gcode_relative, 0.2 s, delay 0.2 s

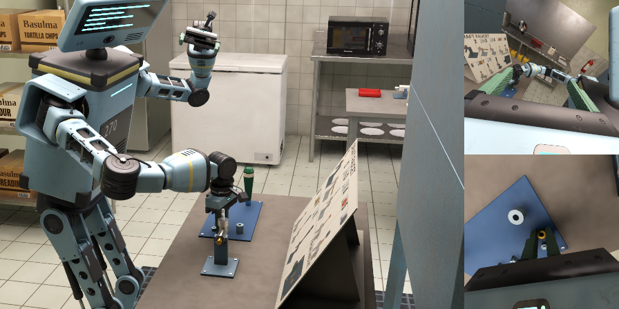R 510 -205 19, 1 0 -100, -28 -96 -1, 16. L 337 168 506, 21 -97 -12, -94 -23 25, 110. Base. Camera 875 -1691 823, -21 92 -35, 98 22 1

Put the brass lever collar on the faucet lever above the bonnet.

T1 G91 G1 X2.5 Y-11.0 Z23.9 A0.0 B0.0 C12.1 S0.0
